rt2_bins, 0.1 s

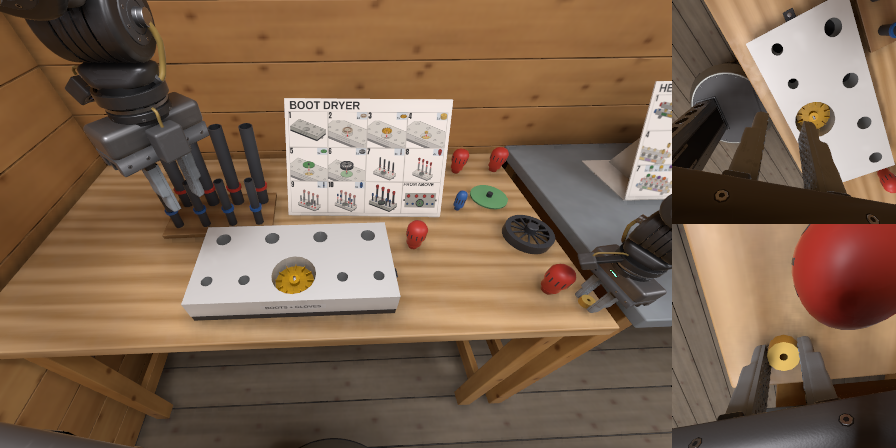R 512 -480 14, 0 0 -100, 96 29 0, 25. L 411 269 308, 0 0 -100, 88 -47 0, 28. Base. Camera 130 11 578, 68 10 -73, 14 -99 0

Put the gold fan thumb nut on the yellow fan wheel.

0 127 129 136 128 128 132 255 128 128 128 128 128 128 189 128 128 128
